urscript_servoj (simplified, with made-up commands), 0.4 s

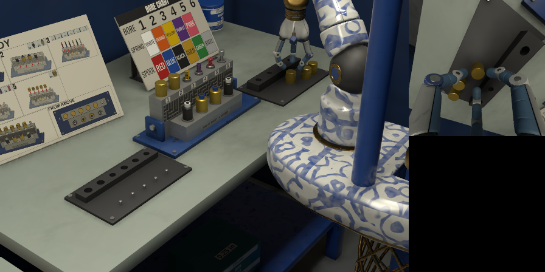R joints 27 40 -22 97 20 46 -58, 421 -338 71, 0 -1 -100, 100 0 0, 40, tips 0 -28 147, 25 14 146, -24 14 146. Torso joints 544. Base. Camera -531 1280 938, 54 -67 -52, -78 -62 -1
servoj([0.4677, 0.7057, -0.3894, 1.6852, 0.3412, 0.8106, -1.0074])
rq_move(182)
set_thumb([0.000, -0.028, 0.147])
set_index([0.025, 0.014, 0.146])
set_middle([-0.024, 0.014, 0.146])
set_torso([0.544])
set_base([0.000, 0.000, 0.0000])

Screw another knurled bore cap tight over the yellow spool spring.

servoj([0.4774, 0.7403, -0.3754, 1.6806, 0.3537, 0.7797, -1.0121])
rq_move(183)
set_thumb([0.000, -0.027, 0.146])
set_middle([-0.024, 0.014, 0.147])
